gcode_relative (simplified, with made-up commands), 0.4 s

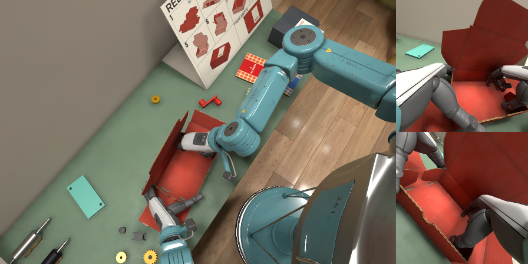R 505 -58 16, 1 1 -100, 99 15 1, 37, tips 14 11 124, 15 83 125, 6 44 73. L 509 57 33, -5 -81 -58, -98 -6 17, 96, tips 19 29 113, 19 -119 114, 4 -121 116. Base. Camera 417 109 770, 13 -29 -95, -91 -42 0

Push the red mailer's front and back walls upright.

T1 G91 G1 X-5.9 Y3.5 Z50.5 A0.8 B-5.9 C1.0 S39.9
T2 M100 (thumb) -3.1 -1.1 -0.2
T2 M100 (index) 1.1 0.8 0.4
T2 M100 (middle) 0.0 1.3 0.2
